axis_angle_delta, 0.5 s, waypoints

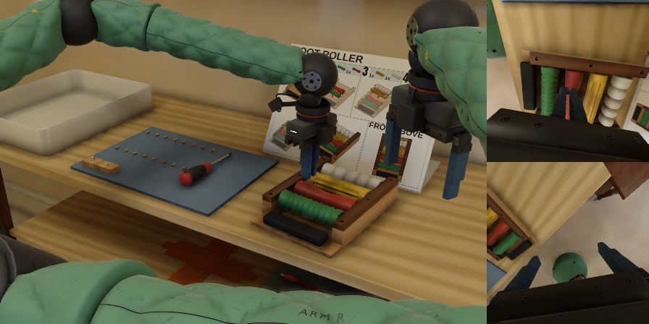R 603 -498 249, 1 0 -100, -48 -88 -1, 110. L 786 -228 96, -1 0 -100, 98 -19 -1, 8. Base. Camera -125 -674 611, 75 50 -44, 56 -83 0

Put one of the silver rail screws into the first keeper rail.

right position: 0.0 0.0 0.0; rotation: 0.04 0.07 1.00 0.4
left position: 2.5 -11.1 -0.1; rotation: -0.03 -0.06 1.00 8.5; gripper: 0.0
base: 0.0 0.0 0.0
